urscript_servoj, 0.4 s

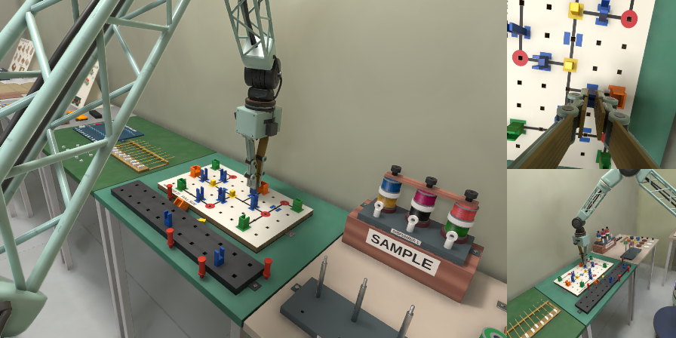R joints -23 43 93 0 44 114, 794 331 61, 0 0 -100, 100 0 0, 11. Torso joints 57. Base. Camera 103 -249 530, 69 58 -43, 67 -74 7
servoj([-0.4093, 0.7520, 1.6296, -0.0009, 0.7620, 1.9825])
rq_move(239)
set_torso([0.057])
set_base([0.000, 0.000, 0.0000])

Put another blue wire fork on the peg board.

servoj([-0.4093, 0.7631, 1.6340, -0.0009, 0.7456, 1.9824])
rq_move(255)
